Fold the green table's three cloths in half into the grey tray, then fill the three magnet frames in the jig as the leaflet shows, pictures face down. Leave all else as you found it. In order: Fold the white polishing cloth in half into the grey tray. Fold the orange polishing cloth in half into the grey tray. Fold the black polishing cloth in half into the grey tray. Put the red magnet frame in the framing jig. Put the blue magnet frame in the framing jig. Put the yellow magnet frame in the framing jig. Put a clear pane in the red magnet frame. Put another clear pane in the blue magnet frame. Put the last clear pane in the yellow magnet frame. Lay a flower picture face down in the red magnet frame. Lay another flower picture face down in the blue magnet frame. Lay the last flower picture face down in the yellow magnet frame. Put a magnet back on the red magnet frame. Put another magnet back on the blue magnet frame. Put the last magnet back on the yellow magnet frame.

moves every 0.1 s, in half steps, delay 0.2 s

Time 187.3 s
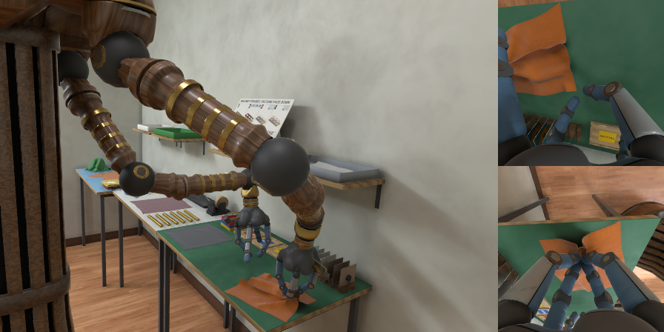C510 R544638502489598518403486521007t500487679i513503679m501513681r492499682e517519405 L514630553512598483402515515016t500518679i646500657m500482679r354500658e417553510

Lt500571496i471500516m500425496r530500516
Lt500545493i478500510m500446491r522500510
Lt500529491m500469491
hold
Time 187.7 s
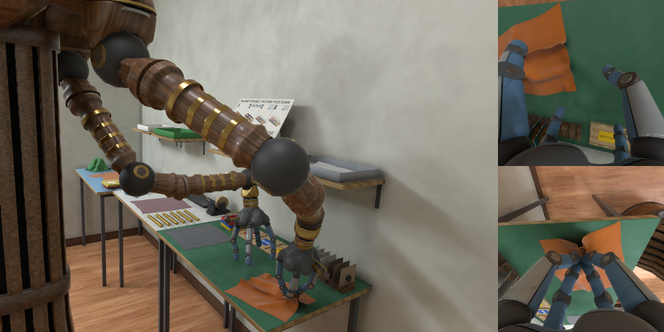C510 R544638502489598518403486521007t500487679i513503679m501513681r492499682e517519405 L514630553512598483402515515161t500591685i617500676m500410686r384500676e417553510

Lr501500501
hold
hold
L498498497t500494500i497500500m500503500r504500500
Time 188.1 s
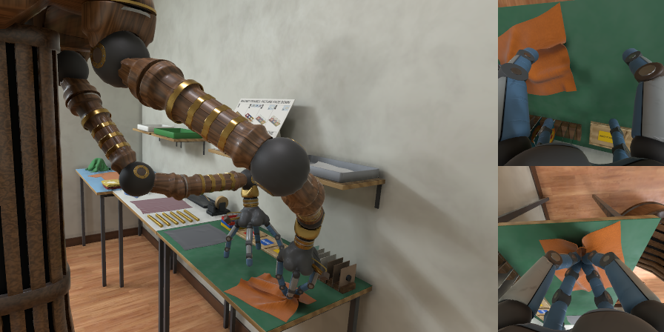C510 R544638502489598518403486521007t500487679i513503679m501513681r492499682e517519405 L514630553512598483402515515195t500610678i610500679m500391679r390500678e417553510

L498498494t500488500i491500500m500509500r509500500
L499498488500498500500t500487500i488500500m500512500r512500500
L498498484t500491500i489500500m500512500r511500500
L498498481500496500500t500494500i489500500m500512500r511500500
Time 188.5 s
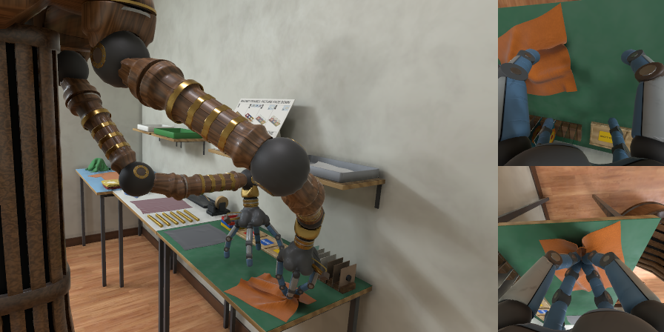C510 R544638502489598518403486521007t500487679i513503679m501513681r492499682e517519405 L514629552512598483402515515184t500601679i603500679m500397679r397500679e416553510

L498498481t500496500i489500500m500512500r511500500
L500498480500496500500t500496500i489500500m500512500r511500500
L500498480t500494500i489500500m500512500r511500500
L500498480500498500500t500492500i489500500m500512500r512500500
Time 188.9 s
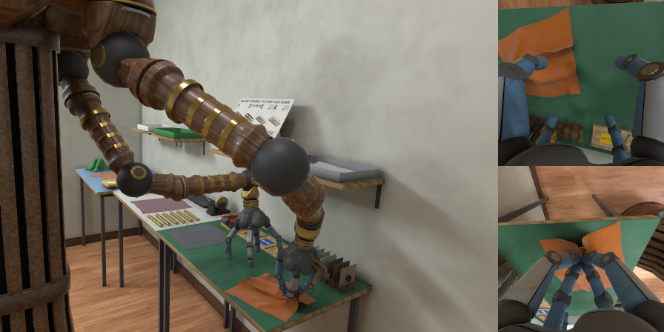C510 R544638502489598518403486521007t500487679i513503679m501513681r492499682e517519405 L515629548512598483402514513160t500592679i589500679m500412679r411500679e415553507

L498498478500496500500t500491500i488500500m500512500r512500500
L498500478499496498500t500491500i488500500m500512500r512500500
L500500480t500491500i488500500m500512500r512500500
L498498481500498500500t500491500i488500500m500512500r512500500
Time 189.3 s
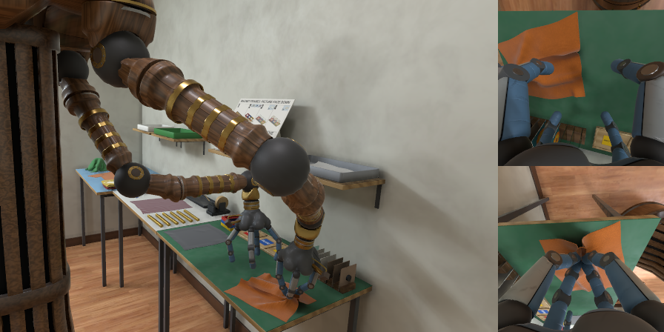C510 R544638502489598517403486521007t500487679i513503679m501513681r492499682e517519405 L515629543513598484402514510136t500582679i575500679m500427679r425500679e414553505

L500498480500496500500t500491500i488500500m500511500r512500500
L500498480500496500500t500490500i495500500m500505500r505500500
L500498480500496500500t500488500i495500500m500504500r505500500
L500500480t500488500i496500500r503500500
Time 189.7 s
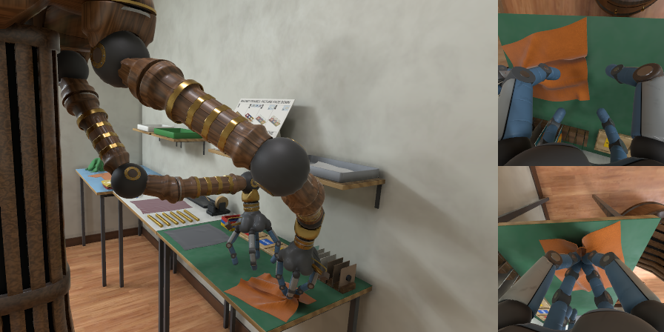C510 R544638502489598517403486521007t500487679i513503679m501513681r492499682e517519405 L516630539513598484401514507111t500571679i561500679m500440679r439500679e413553503

L500500480500498500500t500498500i494500499m500506499r506500499
L500500480500498500500t500492498i482500496m500517496r517500496e503492488
L500500480499496498500t500499500i499500500m500501500r501500500
L500500480t500491499i493500499m500506499r507500499
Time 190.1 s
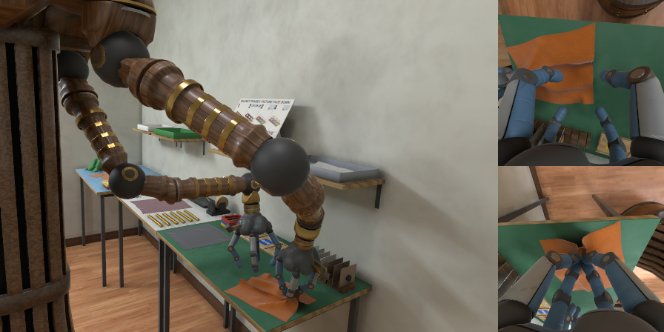C510 R544638502489598517403486521007t500487679i513503679m501513681r492499682e517519405 L516630535513598484401514505096t500561679i556500679m500445678r444500679e412552501

L500500480500498500500t500500501i508500502m500491502r492500502
L500502480r494500501
L500502480502498499500
L501504482
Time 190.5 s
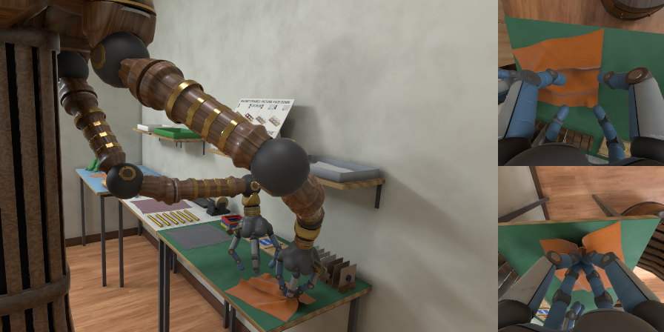C510 R544638502489598518403486521007t500487679i513503679m501513681r492499682e517519405 L517630530514598484401515503087t500555678i552500678m500448678r448500678e411552499

L501506484500498500500
L501508484
L502510486
L500514487
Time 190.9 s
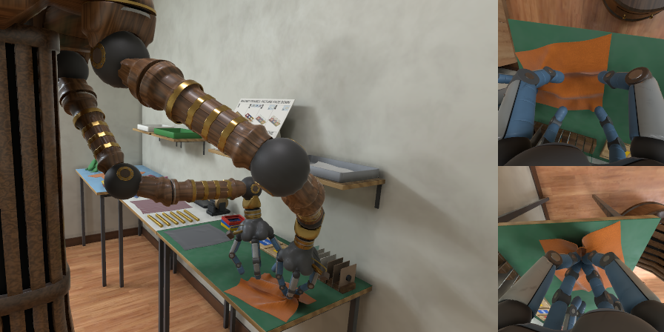C510 R544638502489598518403486521007t500487679i513503679m501513681r492499682e517519405 L517632527514598485401515502093t500556679i556500679m500443679r444500679e411552498

L500514490
L498516491
L499516493
L500516497
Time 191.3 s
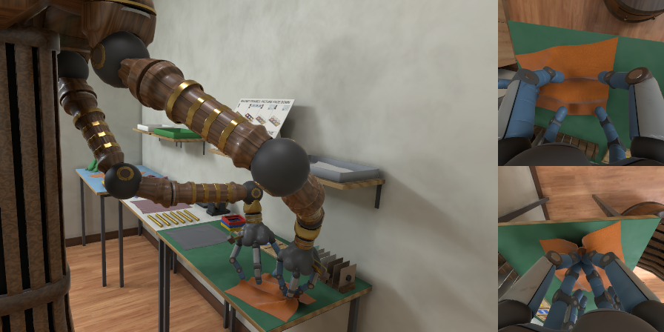C510 R544638502489598518403486521007t500487679i513503679m501513681r492499682e517519405 L518635523514598485401514502093t500556679i556500679m500443679r444500679e411552498

L499516498
L497512500
L497506500
hold
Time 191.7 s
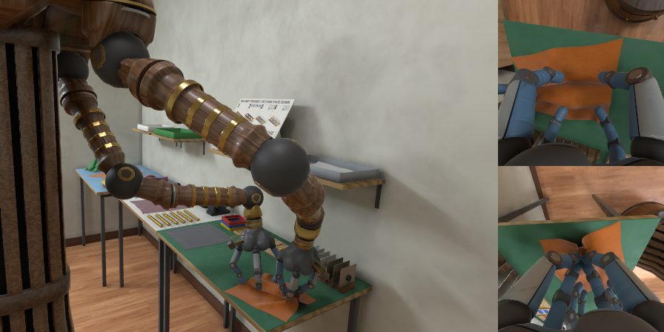C510 R544638502489598518403486521007t500487679i513503679m501513681r492499682e517519405 L518640523514598485401514502093t500557679i556500679m500443679r444500679e411553499

hold
hold
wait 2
L497502500
L499508498
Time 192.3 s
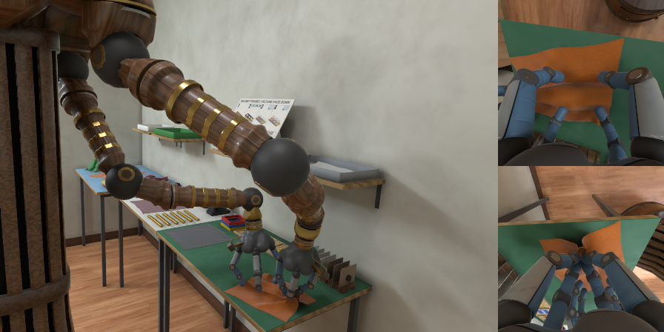C510 R544638502489598518403486521007t500487679i513503679m501513681r492499682e517519405 L518640523514598485401515502093t500557679i556500679m500443679r444500679e411553499

L499512498
L499512498
L499510498
L499508498
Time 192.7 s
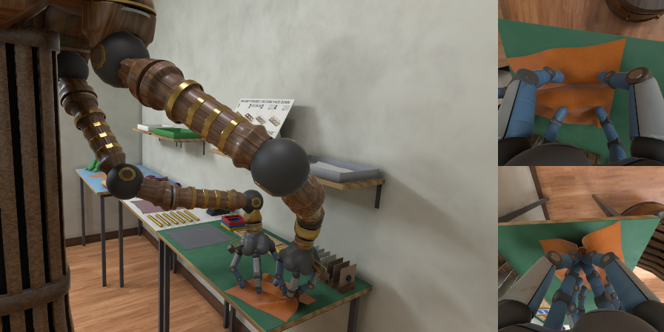C510 R544638502489598518403486521007t500487679i513503679m501513681r492499682e517519405 L519642522514598485401514502093t500557679i556500679m500443679r444500679e411553500

R498498501
L499506498
Lr499500501
L497504500
